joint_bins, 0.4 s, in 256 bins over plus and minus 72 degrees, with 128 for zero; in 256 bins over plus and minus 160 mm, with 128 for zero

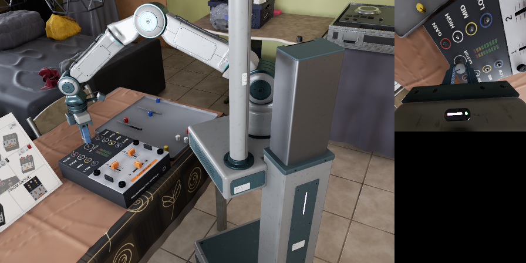R joints -53 56 14 75 -15 51 -32, 361 551 119, 0 0 -100, -98 -21 0, 25. Torso joints 548. Base. Camera -800 528 842, 78 -28 -56, -37 -93 -6

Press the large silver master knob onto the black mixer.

128 129 128 128 128 127 128 0 128 128 128 128
